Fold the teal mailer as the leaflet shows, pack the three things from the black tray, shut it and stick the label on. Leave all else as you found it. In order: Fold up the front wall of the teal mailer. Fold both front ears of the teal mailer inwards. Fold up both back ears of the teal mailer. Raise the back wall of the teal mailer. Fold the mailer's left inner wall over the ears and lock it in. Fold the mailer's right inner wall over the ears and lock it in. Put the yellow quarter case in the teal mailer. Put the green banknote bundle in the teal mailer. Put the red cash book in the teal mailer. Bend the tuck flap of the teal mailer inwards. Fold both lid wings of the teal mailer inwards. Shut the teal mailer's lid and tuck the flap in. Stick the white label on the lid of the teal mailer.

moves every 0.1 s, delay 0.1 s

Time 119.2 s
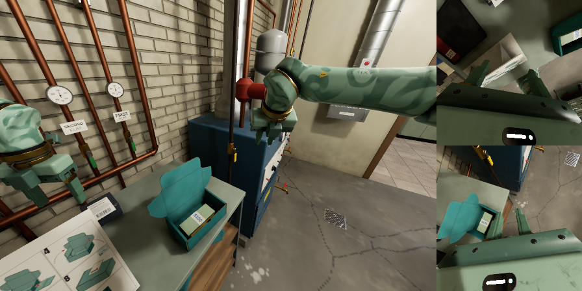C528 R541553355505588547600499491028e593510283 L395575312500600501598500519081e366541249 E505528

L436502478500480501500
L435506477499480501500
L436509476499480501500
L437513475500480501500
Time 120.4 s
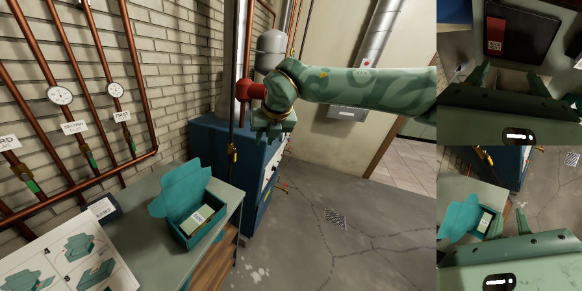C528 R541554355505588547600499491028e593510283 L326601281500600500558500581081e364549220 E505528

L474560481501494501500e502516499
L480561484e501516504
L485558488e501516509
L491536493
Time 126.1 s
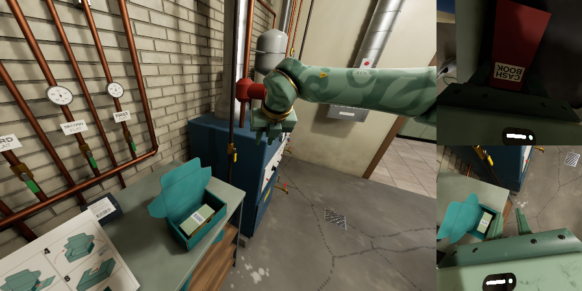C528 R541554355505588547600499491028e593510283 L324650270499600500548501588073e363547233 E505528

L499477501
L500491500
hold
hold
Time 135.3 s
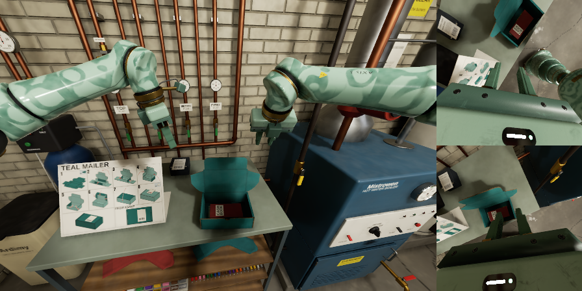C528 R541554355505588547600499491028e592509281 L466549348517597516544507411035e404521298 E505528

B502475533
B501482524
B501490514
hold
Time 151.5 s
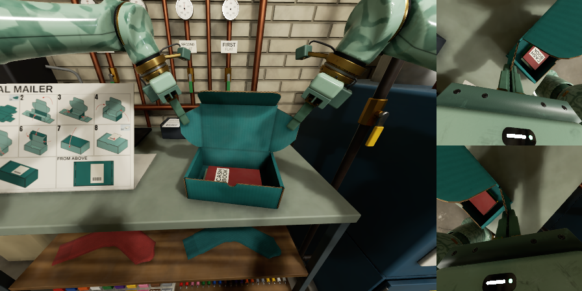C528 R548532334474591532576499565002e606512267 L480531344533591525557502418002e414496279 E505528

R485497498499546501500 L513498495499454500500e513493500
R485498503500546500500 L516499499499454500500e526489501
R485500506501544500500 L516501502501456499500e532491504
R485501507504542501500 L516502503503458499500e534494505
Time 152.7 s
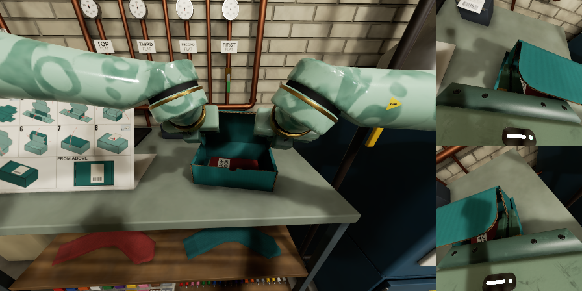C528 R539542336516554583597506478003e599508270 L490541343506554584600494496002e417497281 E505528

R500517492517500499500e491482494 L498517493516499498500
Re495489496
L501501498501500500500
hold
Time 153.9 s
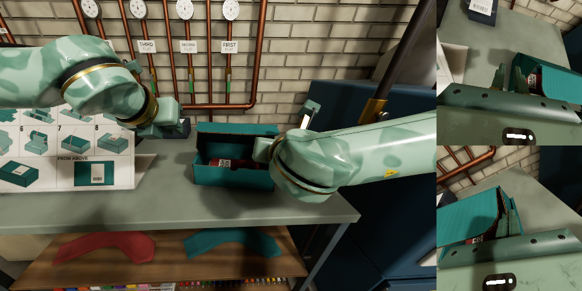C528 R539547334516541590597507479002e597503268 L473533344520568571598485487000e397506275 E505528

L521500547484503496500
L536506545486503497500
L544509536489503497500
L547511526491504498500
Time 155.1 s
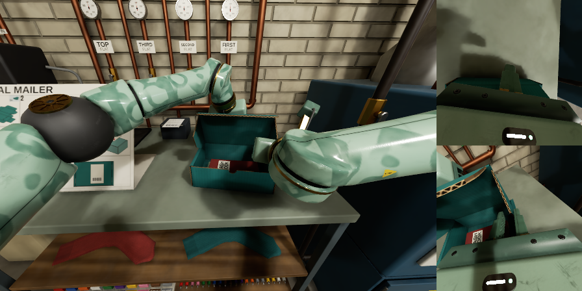C528 R539546332516541590597508479020e597502267 L518553368531586540594477475000e450518295 E505528

R507479464495496503500 L500505496
R527475472484491507500 L500504494
R524469482479489511500 L501507493
R498461487480492513480 L500508493
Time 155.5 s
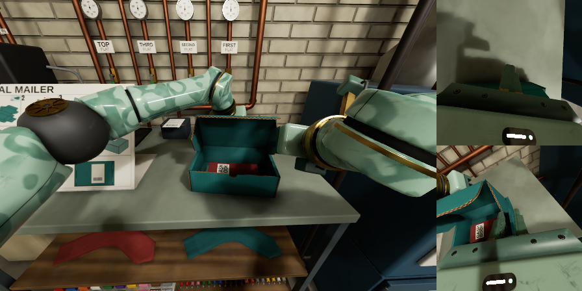C528 R545538321506555584598513485020e608502259 L518555367531586541594478475000e448518296 E505528

R472467492486496511500e488487501 L498506494
R459485498493498506500 L498502497
R451503503498499503500
R443513506500500503500
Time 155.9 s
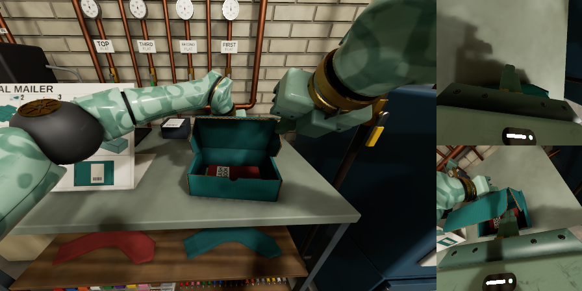C528 R530528319492568573596524488000e603498260 L518557365531586541594478475000e445519296 E505528

R453512504500500502500
R479505501
hold
R501499499
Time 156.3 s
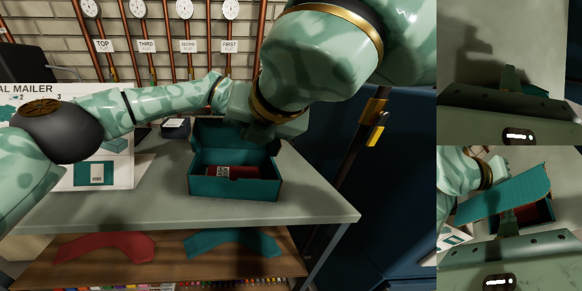C528 R517531321491568573596525488000e593497266 L518557365531586541594478475000e445519296 E505528

hold
R501493488
R503483472
R503472473
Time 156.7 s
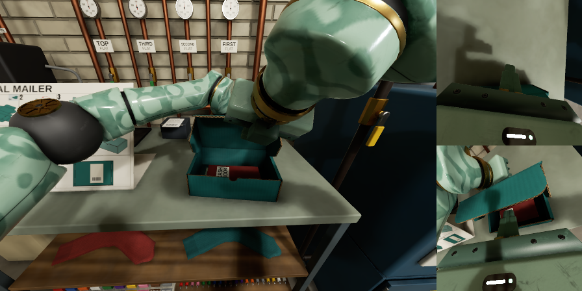C528 R518528315491568573596525488000e594495264 L518557365531586541594478475000e445519296 E505528

R501466490
R500468509e494496500
R499476523500499500500
R499487533
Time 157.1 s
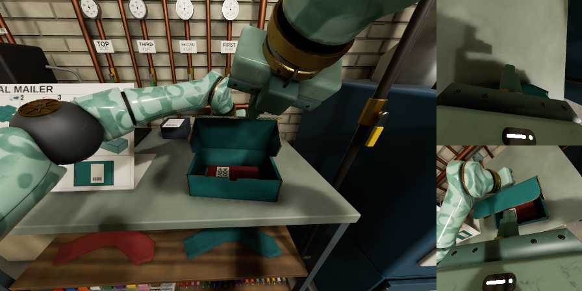C528 R518516317491568572596525489000e592493262 L518557365531586541594478475000e445519296 E505528

R499496540500498500500
R499506530
R499517510501499500500
R499522491
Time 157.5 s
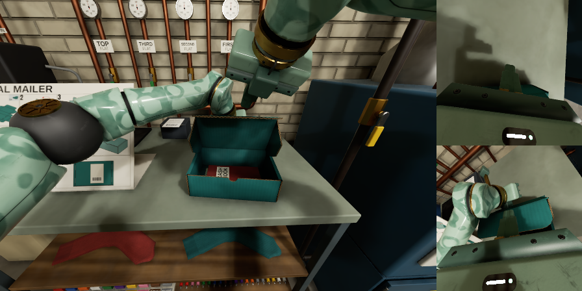C528 R518517329489569572596525490000e590495266 L518557365531586541594478475000e445519296 E505528

R499523480
R498523477 L499499495
R499525479 L498499490500499500500
R499527482 L497499487500498500500
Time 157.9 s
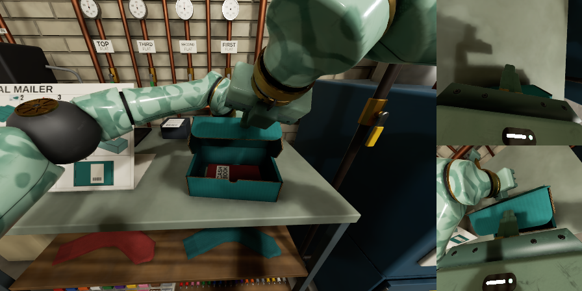C528 R517528321489568573596525491000e594499267 L517557363531586542594478476000e444518296 E505528

R499527485 L497499485
R499520489 L497499485500499500500
R500509495 L497499485
L498500488500499500500
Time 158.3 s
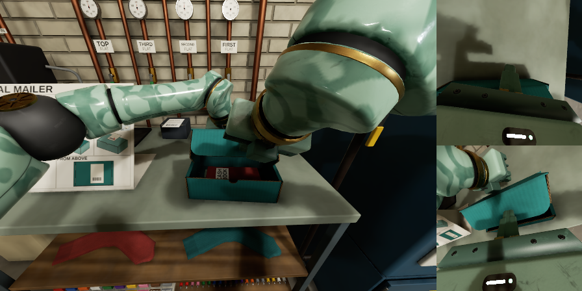C528 R517537316489568573596525491000e594501268 L516557357530586542595478477000e438516296 E505528

hold
hold
R498501501500499500500 L501500498
R493512500500495500500
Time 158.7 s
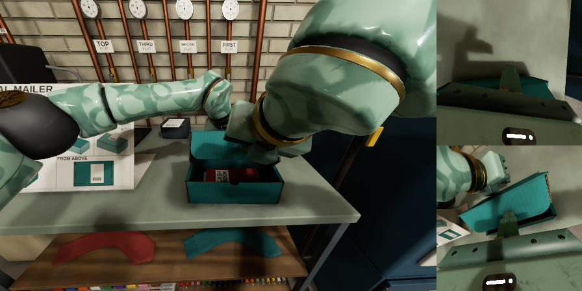C528 R517537316489568572596525491000e594502269 L516557356530586542595478478000e437516295 E505528

R488522499500491500500 L500500498501499500500
R492523503500493500500 L494500497501495500500
R499517507 L489499496501491500500
R503512508 L492499497503494500500
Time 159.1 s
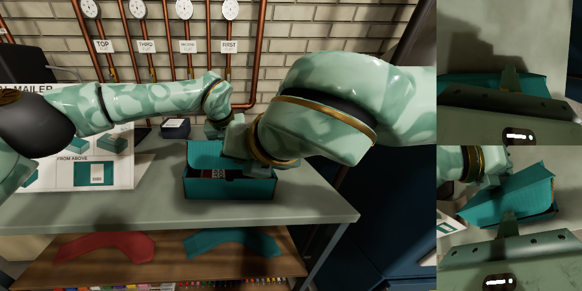C528 R514545317483568571597525499000e595507272 L513557355527585544596478484000e435515295 E505528

R504511508 L497499498506498500500
R503510505 L499499499510499500500
R502509501 L500499499512500500500
R501504500 L500499499508500500500
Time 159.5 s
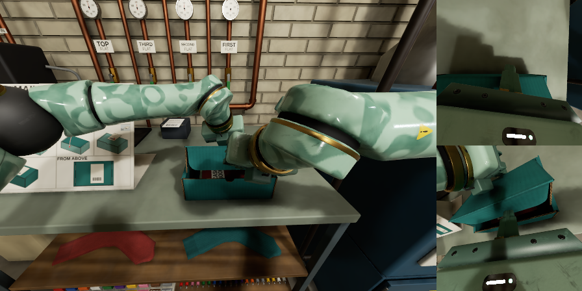C528 R516550318483568571597525499000e597510273 L513556355526579555596480483000e433514294 E505528

hold
R500499501
hold
R500499501 L499500499502500500500
R498502500501498501500 L493500500507498500500
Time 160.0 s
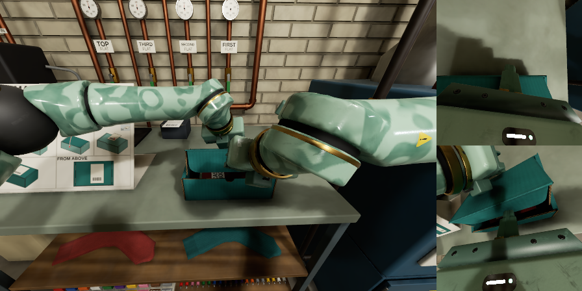C528 R516551318483568571597525499000e597510273 L512556355526578557597480483000e432513294 E505528

R496505499501497501500 L487499501512497499500
R496506498500498500500 L490499501514498499500e488495496
R499505495 L495499500512500500500
R508501484 L499500499507500500500
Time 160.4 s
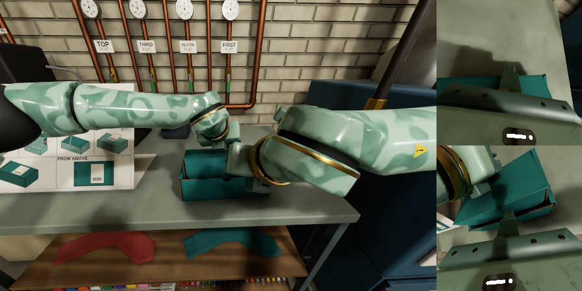C528 R515554316480568570597526502000e597512273 L509555355524567570597483483000e428511293 E505528

R518496476 L499501500504500500500
R534489480497499500500e536497473 L499501500508500500500
R550484489494498499500 L499500500514500500500
R558481494492498499500 L500499500519501500500
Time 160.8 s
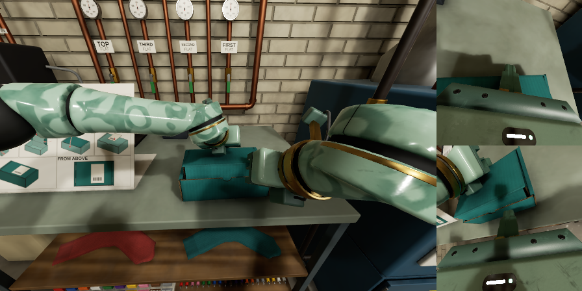C528 R529550308479571567597526503000e611512263 L509555355524558578597485481000e427511292 E505528

R555482498493497498540 L500498500521501501500
R539486516502488492500 L501498499518501500500e508493498
R521490536511477485500 L502499499515501500500e526464485
R511494547515472481500 L499500501509500500500e527461482
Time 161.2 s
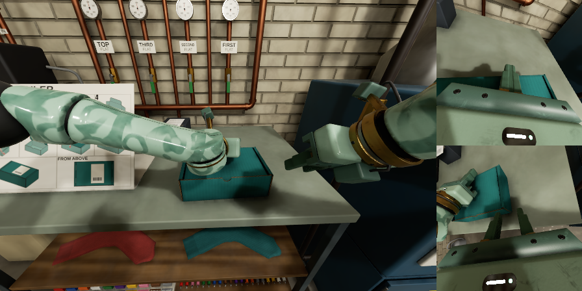C528 R545545312477573564597518515040e623517251 L509554355525538589597490477000e428510292 E505528

R509495549517471480500 L498500500
R504497551517470480500 L495486495499499500500
R501497550517470480500 L491467487496498500530
R498497548518471480500 L482460477489496500500e475480480
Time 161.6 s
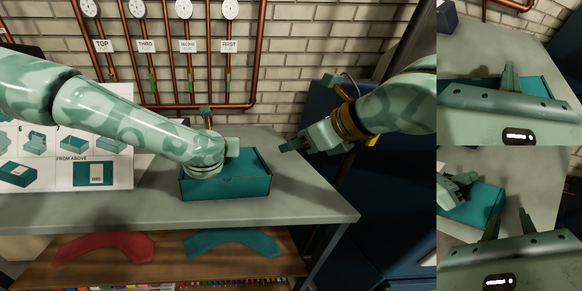C528 R548543336466566567576478560040e622521255 L507546352524537590597491478009e432495283 E505528

R495499547518471481500 L474469470480494500500e465490484
R490503549517470481500 L465478465475493501500e458503490
R485505550517470480500 L459482460474493501500e457511493
R479506549518471480500 L456487456475493501500e461515494
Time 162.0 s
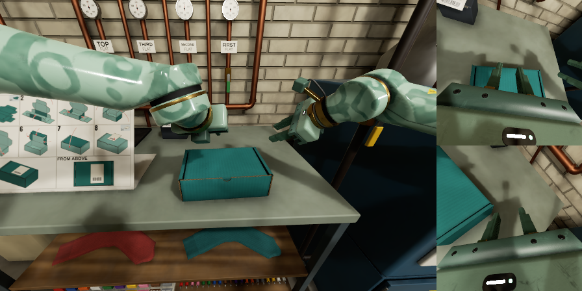C528 R545545357455561565533444576040e613524266 L493536337515565575599487492030e415495278 E505528

R477507546517472482500 L457491455475494501500e467511491
R484505530511482488500 L462496455476496502500e472510491
R494501511 L466498455479499502500e475510491
R499498501502499499500 L468500453481501502500e477511491
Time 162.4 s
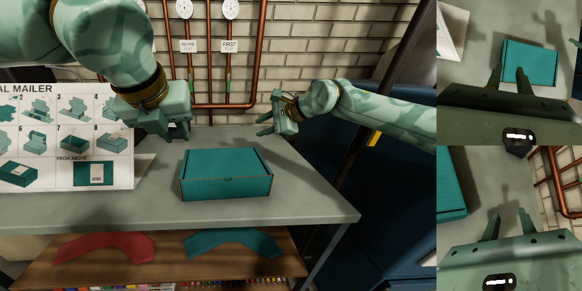C528 R538547370448560561501430571040e603527275 L476533318510586550599487501030e401500274 E505528

L469500452481502503500e478510490
L469500451480502503500e480510490
L472500453481502502500e482510490
R500499499 L483500469488501502500e488507494
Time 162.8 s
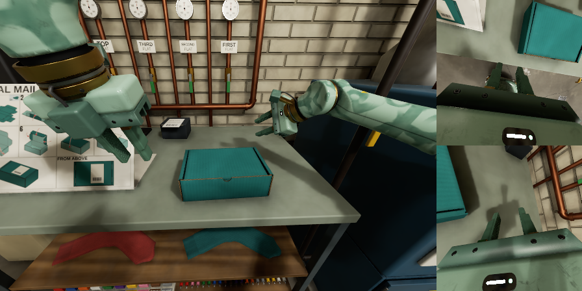C528 R538547370448560561501429570040e603527275 L463533298509596525600491501030e392504269 E505528

L494500488
hold
L500500499499500500500
hold
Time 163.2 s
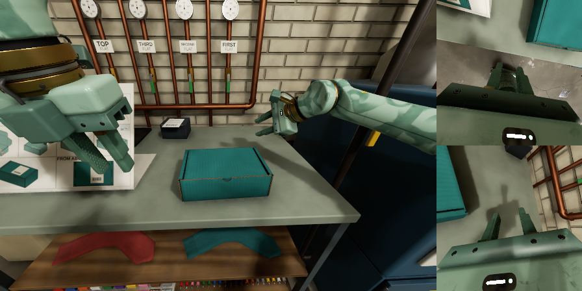C528 R538547370448560561501429570040e602527275 L461533295508597521600492501030e391505269 E505528

hold
B501505500
B503514500
B505525500
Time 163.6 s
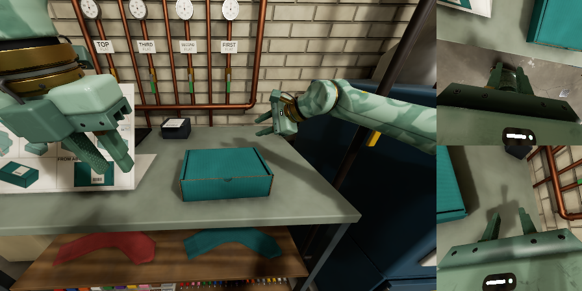C528 R538547370448560561501429570040e602527276 L461533295507597521600492501030e390505269 E505528

R497499500500500500500 B507536500
B509545499
B511552499
B512558500
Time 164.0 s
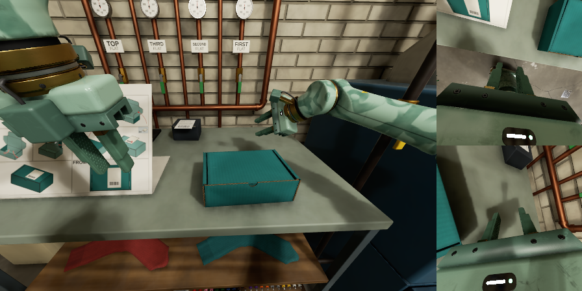C528 R538547370448560561501429570040e605527275 L461533295508597521600492501030e393505268 E505528

R499500500 B512562500
B513564500
B513565499
B513562499
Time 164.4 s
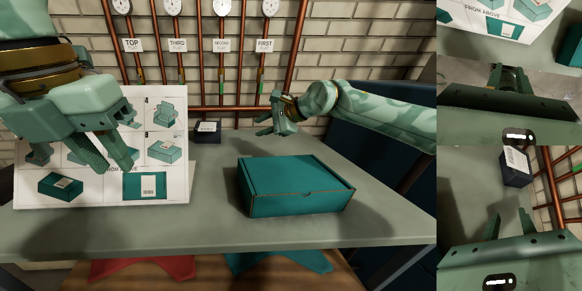C528 R538547370448560561501429570040e603527275 L461533295508597521600492501030e391505269 E505528

B512559500
B511553500
B509546500
B508537500
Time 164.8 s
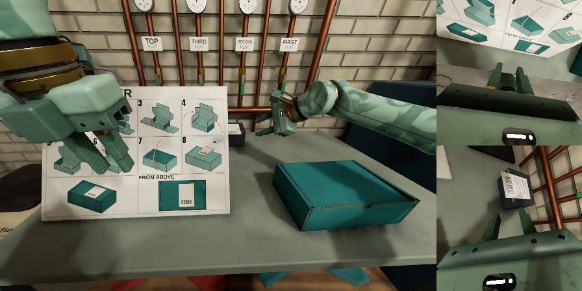C528 R538547370448560561501429570040e603527275 L461533295508597521600492501030e391505269 E505528

B506528500
B503517500
L501499499
hold
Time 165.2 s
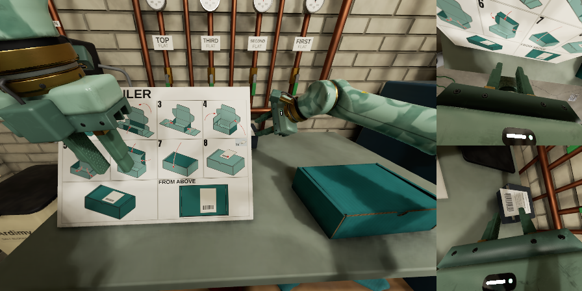C528 R538547370448560561501429570040e603527275 L461534295508597521600491501030e392505269 E505528

hold
hold
hold
hold
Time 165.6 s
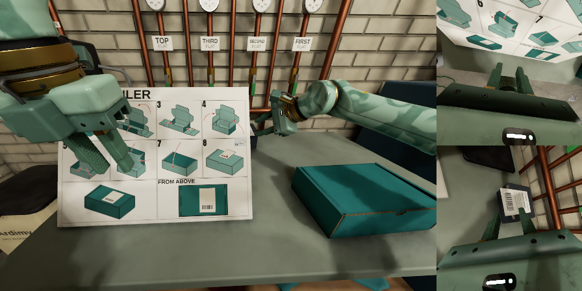C528 R538547370448560561501429570040e603527275 L461533295508597521600492501030e391505269 E505528

hold
hold
R498501501
R487512509
R476522517
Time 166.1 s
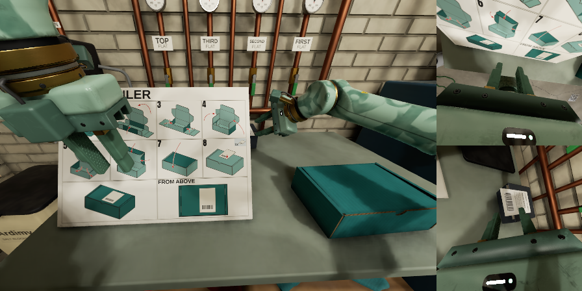C528 R537548371448560561501429570040e600528277 L461533295508597521600492501030e391505269 E505528

R477521518
R486514513500500500460
R494506506
hold
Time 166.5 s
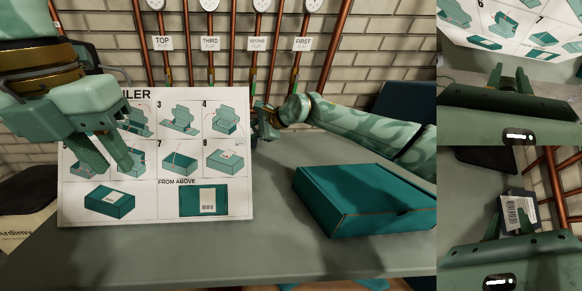C528 R530556377448560561500429571020e593531281 L461533295508597521600492501030e391505269 E505528

R500508501
R500510501
R500504502
R500497502497500499500
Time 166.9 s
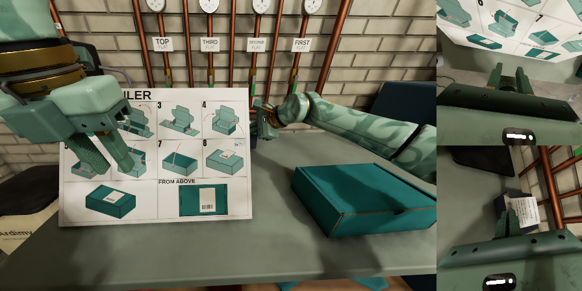C528 R529553379448558563501427568003e592531282 L461534295508597521600492501030e391505270 E505528

R499493502
R499485501
R499469502
R500458503
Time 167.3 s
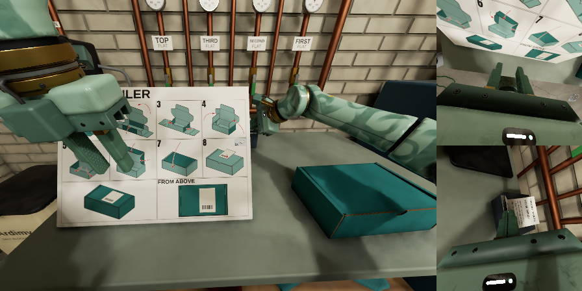C528 R529549379448560561500429570000e590528282 L461533295508597521600492501030e391505269 E505528

R500454504
R502456501
R515471483501500500500
R530487464503499500500
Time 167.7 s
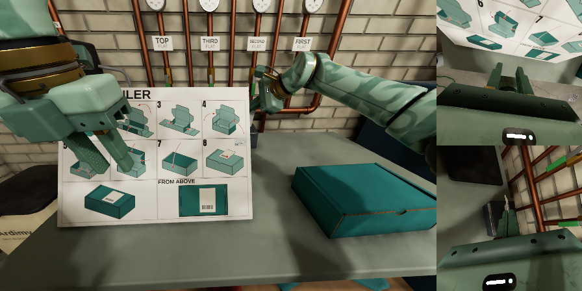C528 R530529380448560561500429570000e586518281 L461533295508597521600492501030e391505269 E505528

R539496455503498500500
R537499454503498500500
R535499454503498500500
R536499453503497500500
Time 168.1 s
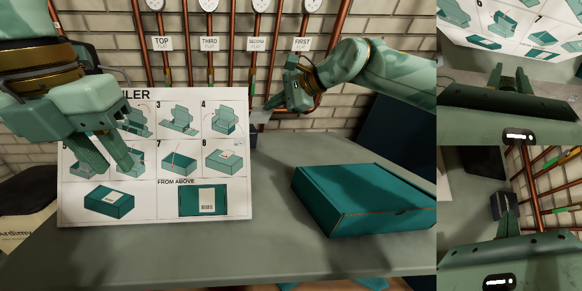C528 R545527361447557563499425566000e612520266 L461533295508597521600492501030e391505269 E505528

R538500452503497500500
R537501453503498500500
R536502454502498500500
R536503454502497500500
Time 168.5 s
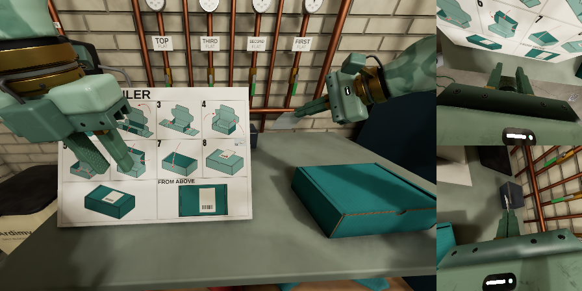C528 R561527342445553564497422562000e628526247 L461533295508597521600492501030e391505269 E505528

R537504453502497501500
R537505454503498501500
R536506454503498500500
R536507453502498499500
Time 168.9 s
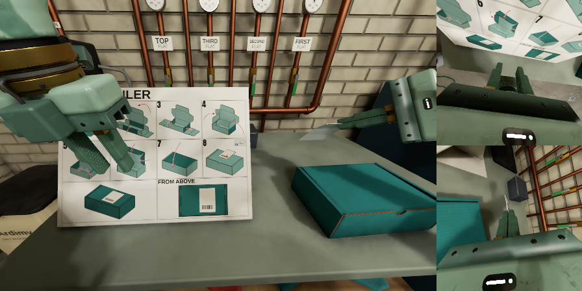C528 R575528324443550565496419559000e636532231 L461533295508597521600492501030e391505269 E505528

R537509453502498500500
R534509457503498500500
R520506473
hold
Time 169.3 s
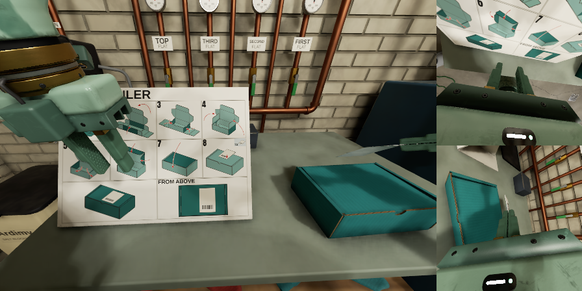C528 R591532304441547566495416555000e639541206 L461533295508597521600492501030e391505269 E505528

R500501498
hold
R500501499
R495510500502500500500
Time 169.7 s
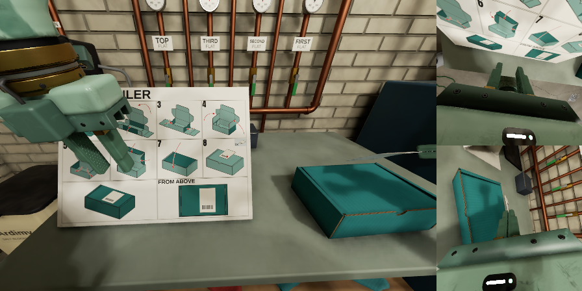C528 R592532303441547566494417555000e639541205 L461533295508597521600492501030e391505269 E505528

R492519500503500500500
R494522498
R498522497501500501500e500507490
R500521496e500508489
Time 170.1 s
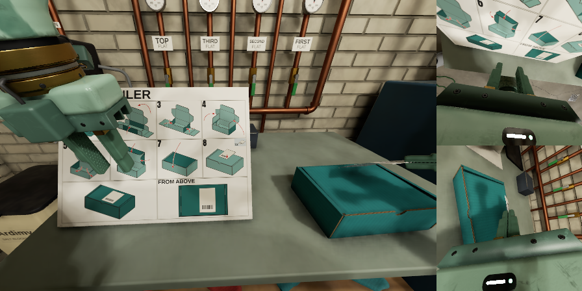C528 R589540302441545567494415553000e639543201 L461533295508597521600492501030e391505269 E505528

R501519495e499507489
R501517493
R501517493
R501515495
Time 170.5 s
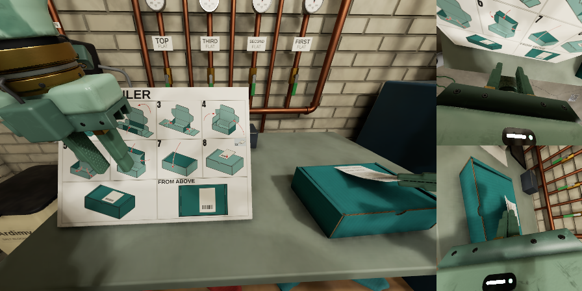C528 R590548300441545567495415552000e638545196 L461533295508597521600492501030e391505269 E505528

R500512497
R500508498
R500506498500500499514
R500501497
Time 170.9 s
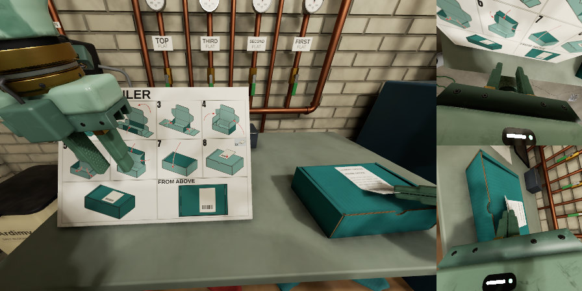C528 R590553299441545567495415552005e637546194 L461533295508597521600492501030e391505269 E505528

R501497496
hold
R500498496
R501495484
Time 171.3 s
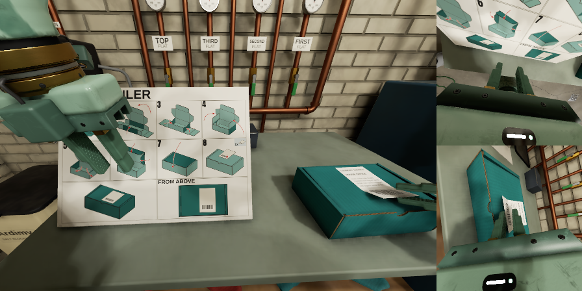C528 R590553298441545567495415552014e637546193 L461533295508597521600492501030e391505269 E505528

R502492475498502501500
R501494484491510502500
R499498501482518503486
R498500510478522504500
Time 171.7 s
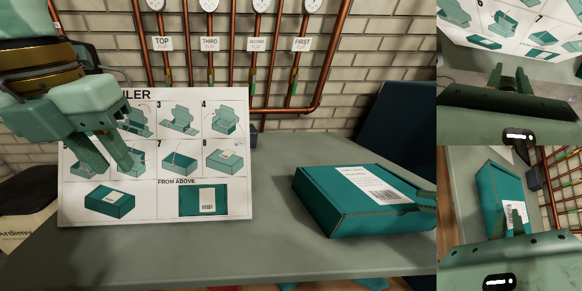C528 R590551292447550568502420560014e636545190 L461533295508597521600492501030e391505269 E505528

R499500510478524505500
R499500508479524505500
R499500508478524504500
R498500508478524504500
